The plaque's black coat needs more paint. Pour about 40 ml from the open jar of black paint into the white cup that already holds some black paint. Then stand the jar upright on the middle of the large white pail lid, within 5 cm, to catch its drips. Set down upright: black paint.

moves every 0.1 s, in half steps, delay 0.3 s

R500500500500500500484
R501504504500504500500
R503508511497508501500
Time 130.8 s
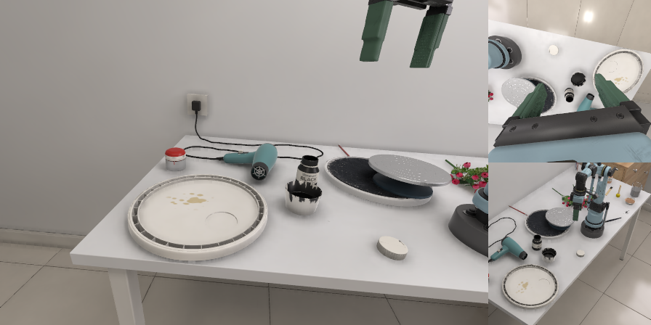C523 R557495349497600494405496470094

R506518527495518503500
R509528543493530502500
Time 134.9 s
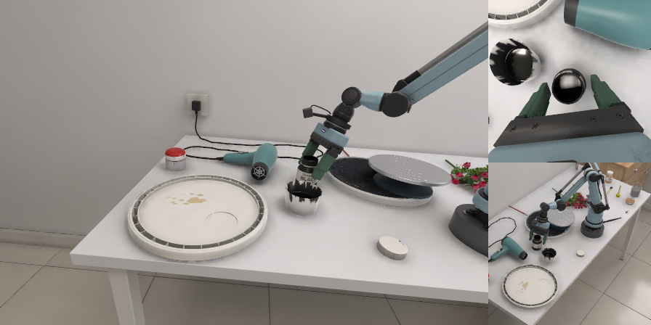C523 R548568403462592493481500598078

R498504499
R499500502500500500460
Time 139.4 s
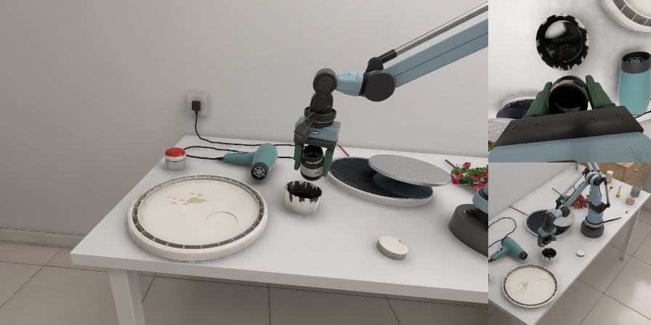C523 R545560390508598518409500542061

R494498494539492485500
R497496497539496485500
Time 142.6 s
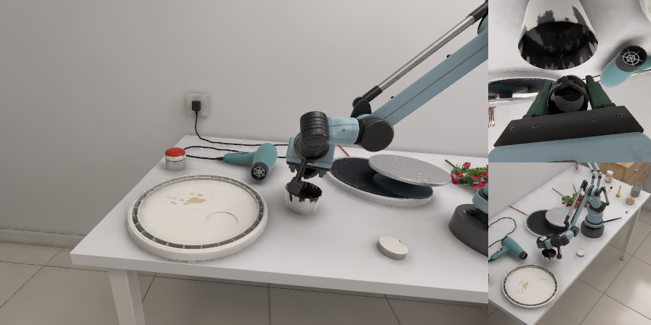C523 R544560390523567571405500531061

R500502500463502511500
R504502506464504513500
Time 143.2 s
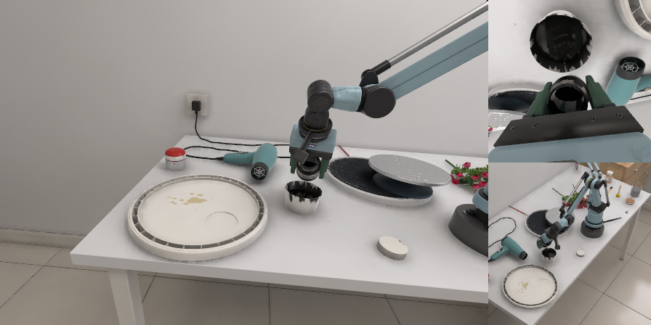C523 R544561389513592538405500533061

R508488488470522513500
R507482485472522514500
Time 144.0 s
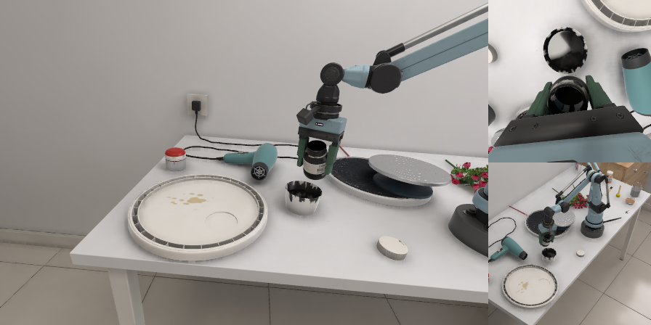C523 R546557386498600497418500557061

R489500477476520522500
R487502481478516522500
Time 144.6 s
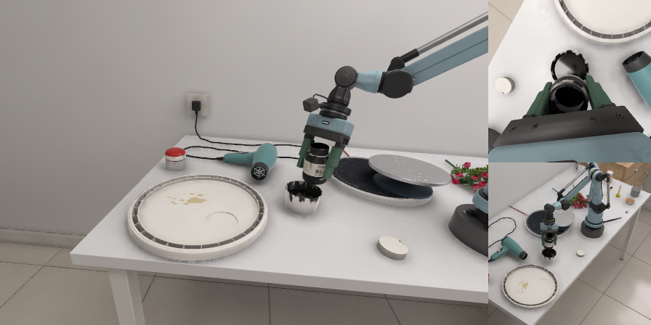C523 R544557379475594476431500573061

hold
hold
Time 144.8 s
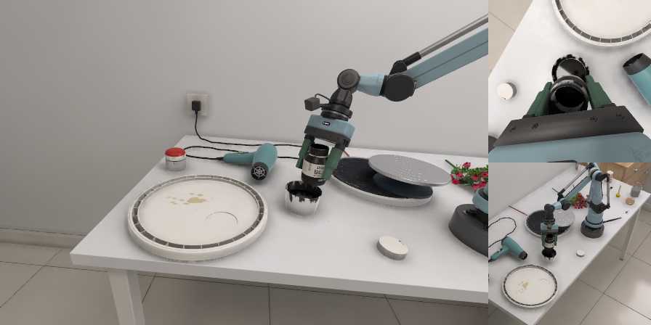C523 R543557379471592473433500574061

hold
hold
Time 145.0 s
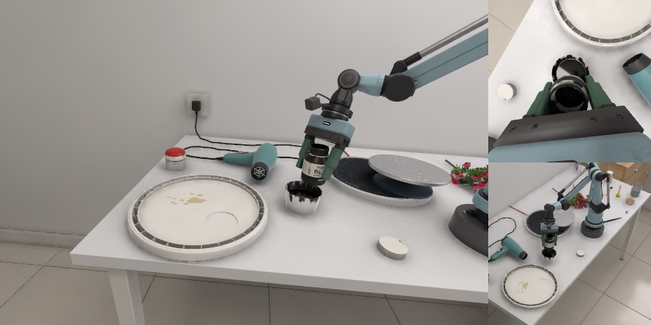C523 R543557379471592473433500574061

hold
hold
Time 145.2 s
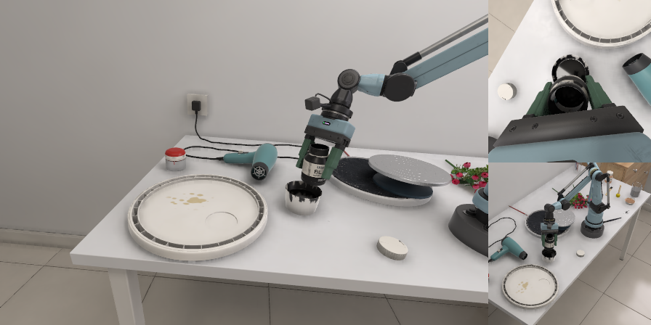C523 R543557379471592473433500574061

hold
hold
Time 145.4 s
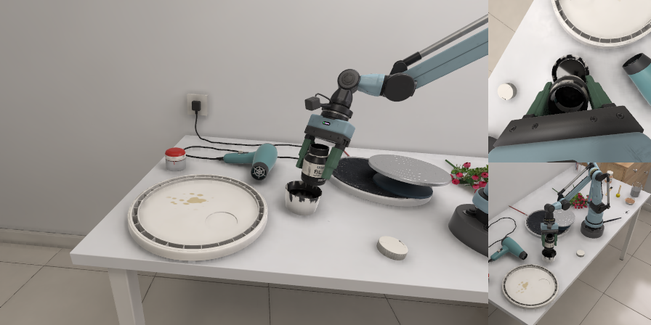C523 R543557379471592473433500574061

hold
hold
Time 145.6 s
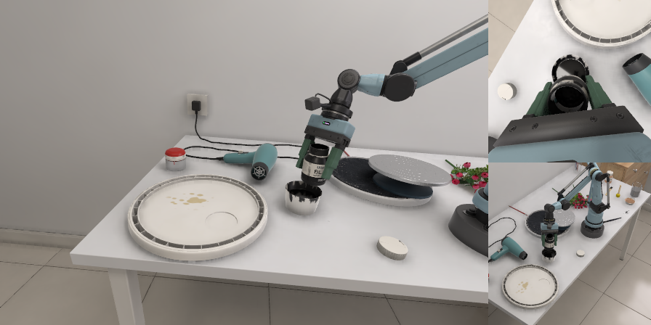C523 R543557379471592473433500574061

hold
hold
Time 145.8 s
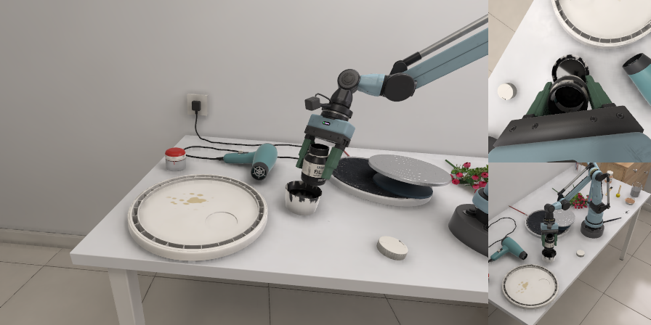C523 R543557379471592473433500574061

hold
hold
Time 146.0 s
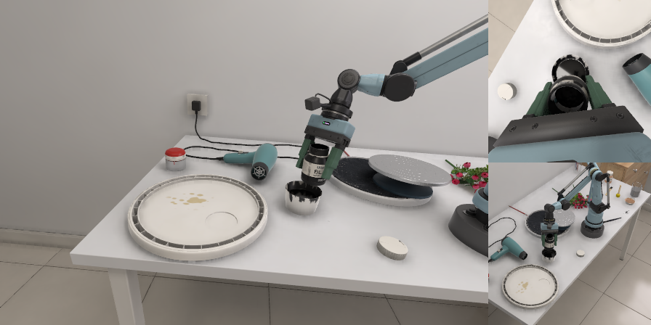C523 R543557379471592473433500574061

hold
hold
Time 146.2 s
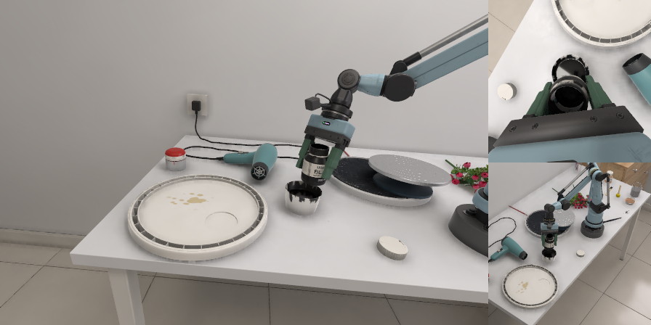C523 R543557379471592473433500574061

hold
hold
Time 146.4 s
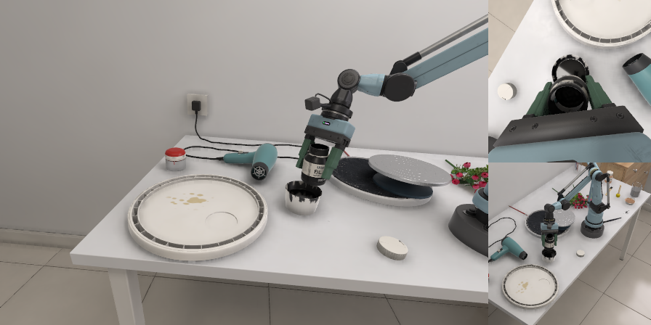C523 R543557379471592473433500574061

hold
hold
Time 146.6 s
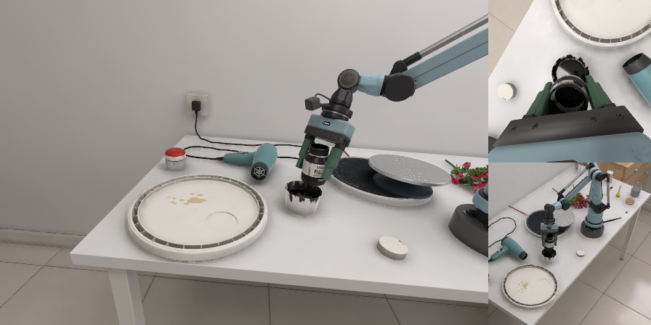C523 R543557379471592473433500574061

hold
hold
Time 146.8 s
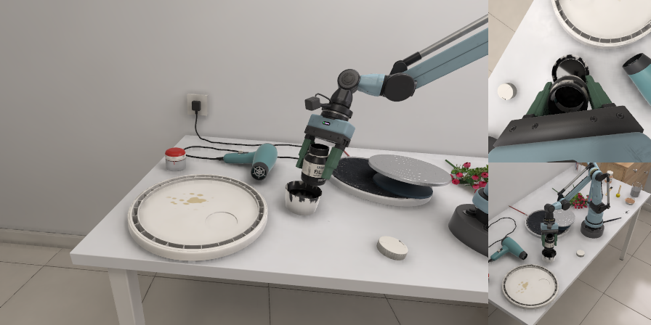C523 R543557379471592473433500574061

hold
hold
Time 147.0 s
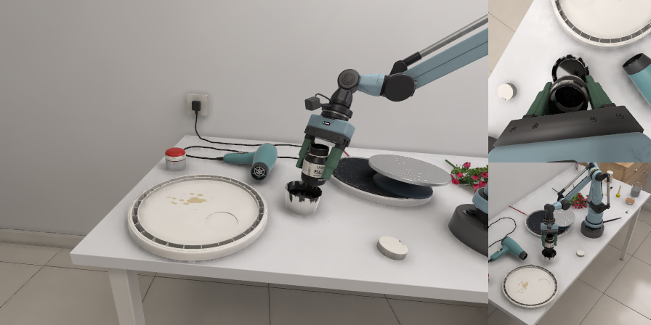C523 R543557379471592473433500574061

hold
hold
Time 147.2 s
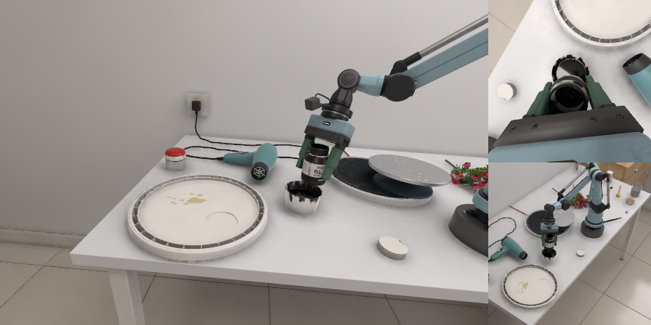C523 R543557379471592473433500574061

hold
hold
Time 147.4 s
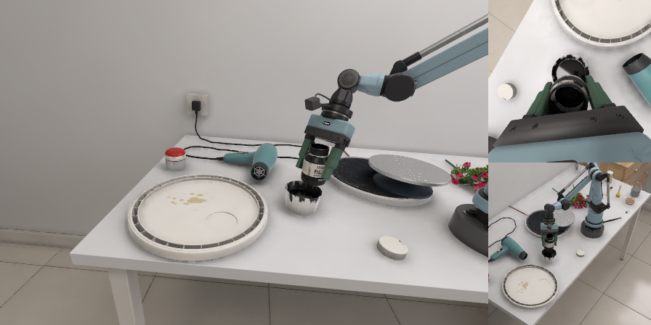C523 R543557379471592473433500574061

hold
hold
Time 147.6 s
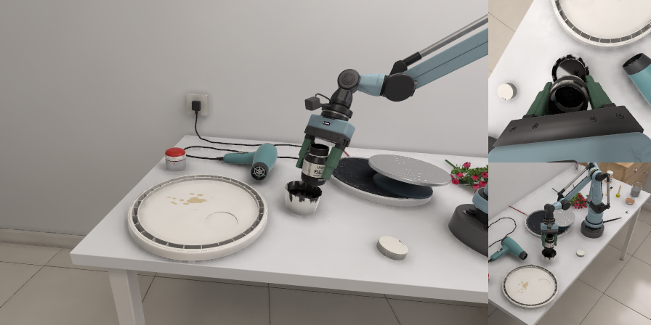C523 R543557379471592473433500574061

hold
hold
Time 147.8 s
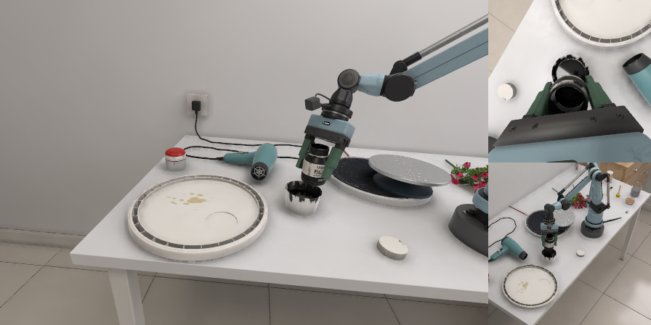C523 R543557379471592473433500574061

hold
hold
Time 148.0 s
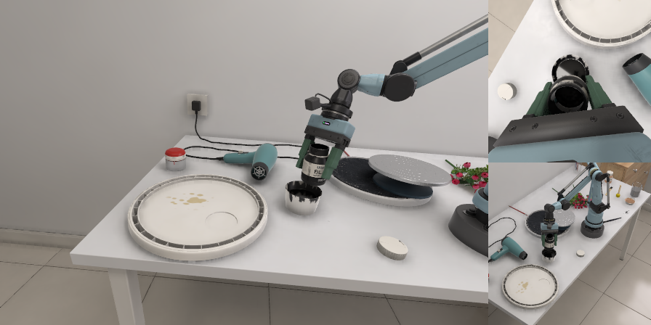C523 R543557379471592473433500574061

hold
hold
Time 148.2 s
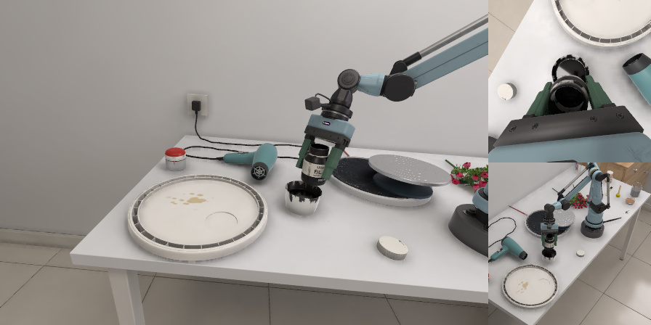C523 R543557379471592473433500574061

hold
R491498497
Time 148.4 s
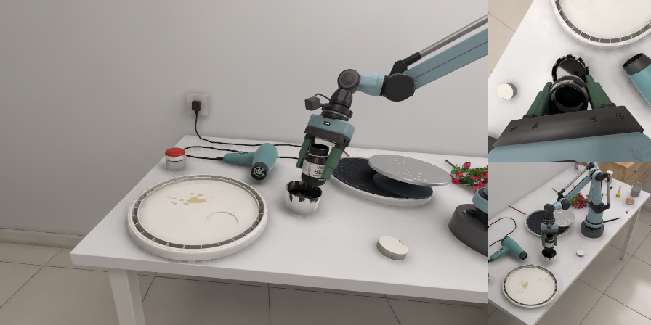C523 R543557379471592473433500574061

R477494494
R453494491500506500500
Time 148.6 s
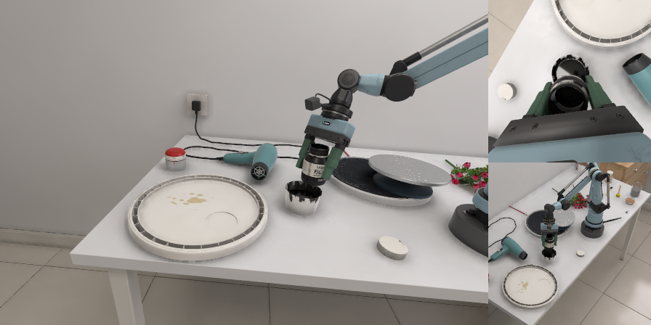C523 R543557379471592473433500574061

R429496485500512500500
R403498481501520503500
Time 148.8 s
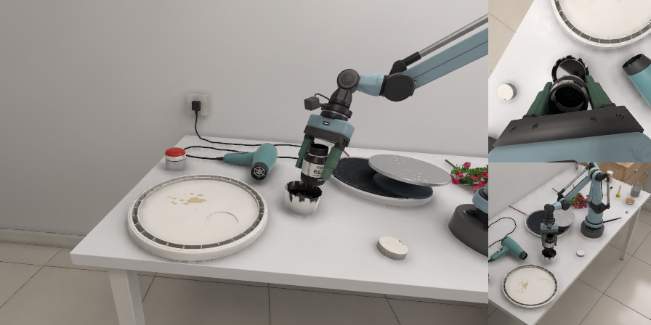C523 R542557378471592473433500574061

R387500478501526503500
R379504477501530503500
